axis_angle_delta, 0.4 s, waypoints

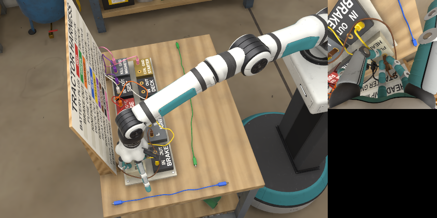R 799 236 93, 10 0 -100, 100 0 10, 19, tips 0 -17 146, 113 -36 129, 11 14 146, -11 14 146, -109 -35 132. Base. Camera 731 747 1171, -6 -55 -84, -98 18 -5

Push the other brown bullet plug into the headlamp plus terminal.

position: -0.4 0.0 -1.1; rotation: -0.15 0.99 0.01 0.9; gripper: 1.6; thumb: 0.0 0.0 0.0; index: -0.1 0.0 0.0; middle: -2.1 0.0 -0.7; ring: 2.0 -0.2 -0.7; little: -0.4 -0.1 -0.4
